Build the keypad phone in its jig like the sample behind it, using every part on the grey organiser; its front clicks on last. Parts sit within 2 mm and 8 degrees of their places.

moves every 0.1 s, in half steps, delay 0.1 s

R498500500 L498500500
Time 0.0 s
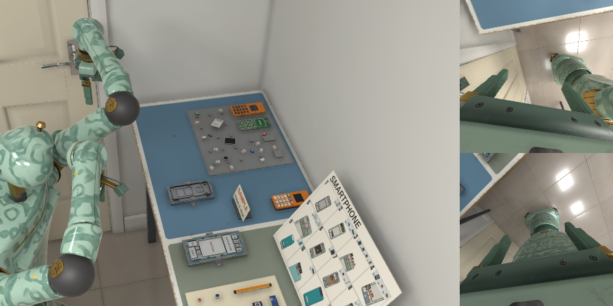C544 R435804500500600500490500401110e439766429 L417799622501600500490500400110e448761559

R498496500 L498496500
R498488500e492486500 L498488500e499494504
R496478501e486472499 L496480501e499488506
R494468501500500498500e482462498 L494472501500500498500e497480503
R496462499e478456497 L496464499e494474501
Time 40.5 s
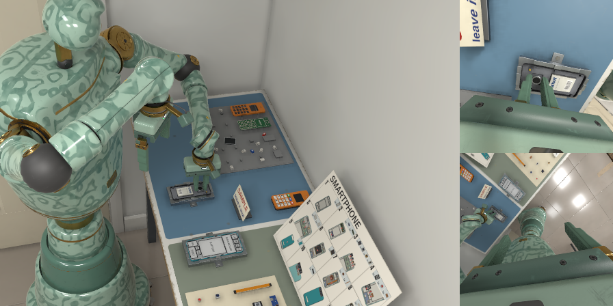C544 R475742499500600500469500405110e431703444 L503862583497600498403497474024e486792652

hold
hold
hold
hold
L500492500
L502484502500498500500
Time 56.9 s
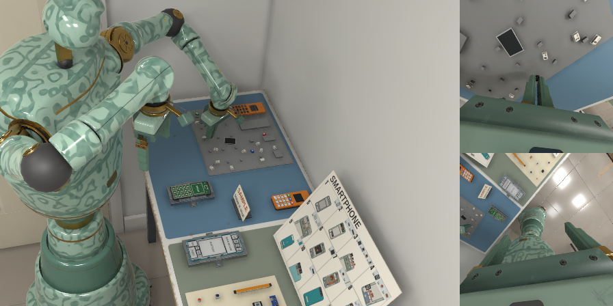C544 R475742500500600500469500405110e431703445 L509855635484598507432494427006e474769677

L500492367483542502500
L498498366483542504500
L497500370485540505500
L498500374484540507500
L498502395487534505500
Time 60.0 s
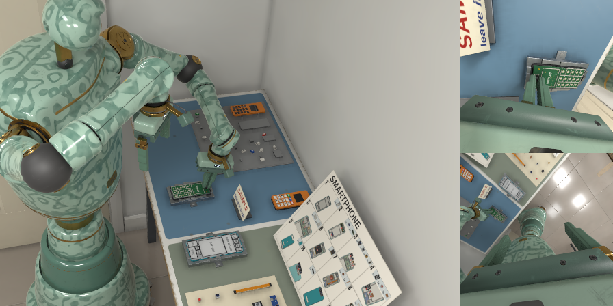C544 R475742500500600500469500405110e431703445 L508860584479598495405478480006e488792650

L500500502504496482500
L498500502505496479500
L498500502504496482500
L500500502503496488500
L500500502
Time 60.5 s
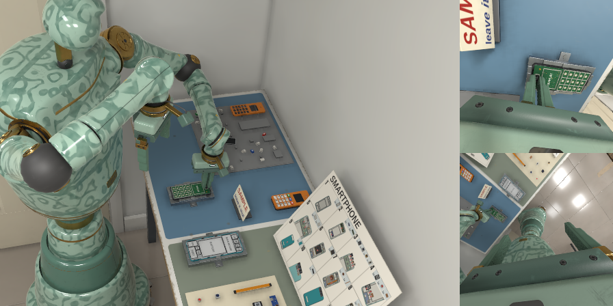C544 R475742500500600500469500405110e431703445 L508860584493600498403493476006e487792652

L498500502
L498500502
L500500502500500500505
hold
hold
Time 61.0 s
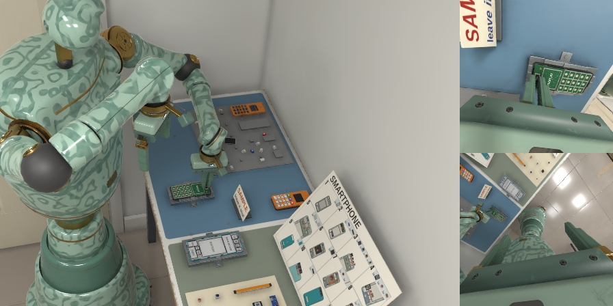C544 R475742500500600500469500405110e431703445 L508860585494600499403494475011e487792653

hold
L498492500
L500484502
L505476513502502500500
L510472529502504498500
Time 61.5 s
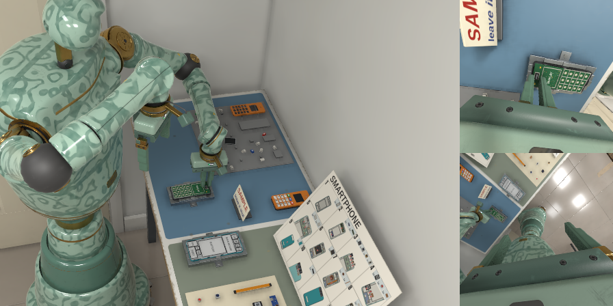C544 R475742500500600500469500405110e431703445 L508857586494600499403494476011e487790654

L517476553502508498500
L524484575502510498540
L531492595502512498540
L536498609502514498533
L537500615504516499500
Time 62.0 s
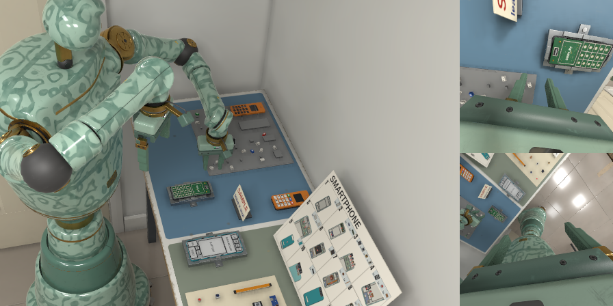C544 R475742500500600500469500405110e431703445 L514853605496600501401496484056e482780667

L537500615504516499500
L536500613505516497500
L536500609505514497500
L530508591503512497500
L523518569502510498500
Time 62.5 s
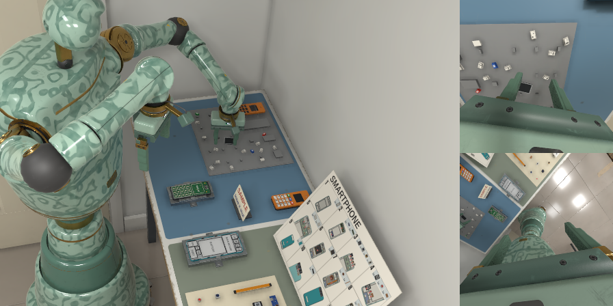C544 R475742500500600500469500405110e431703444 L525855638499600505400499499056e475770677

L514518544502506498500
L507514524500504498500
L501508513
L501504506
hold
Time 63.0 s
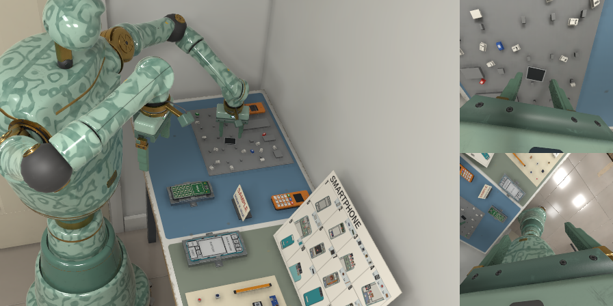C544 R475742500500600500469500405110e431703445 L528858645500600505400499503056e474770677

hold
hold
hold
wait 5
L500510500500500500490
L500520500
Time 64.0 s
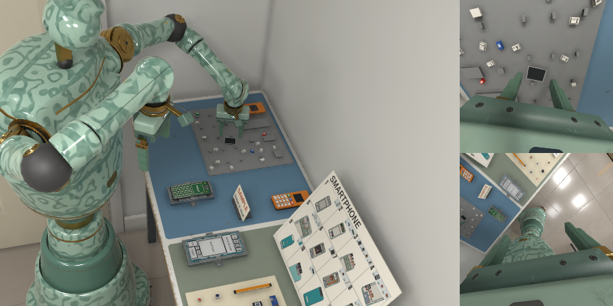C544 R475742500500600500469500405110e431703445 L528860645500600506400499503046e474771677

L500522502
L500520502
L498518502
L498514500
L500508500
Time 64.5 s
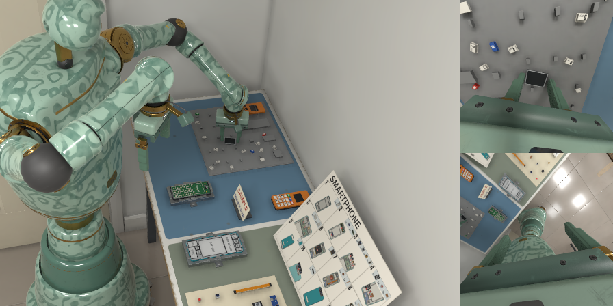C544 R475742500500600500469500405110e431703445 L528865645499600505400499503046e475774675

L500504502
hold
hold
L500498500500500500492
hold
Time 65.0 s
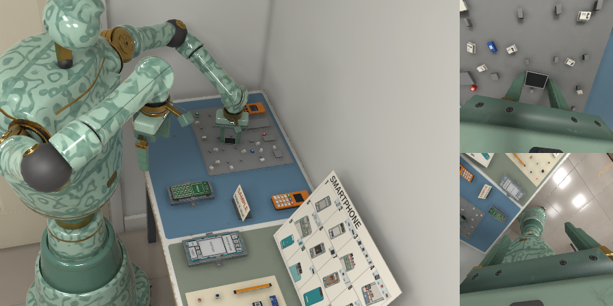C544 R475742500500600500469500405110e431703445 L528865645500600506400499503041e475774675

hold
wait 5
L500492500
L498484498
L492476488500506500500
L485470474500514500500
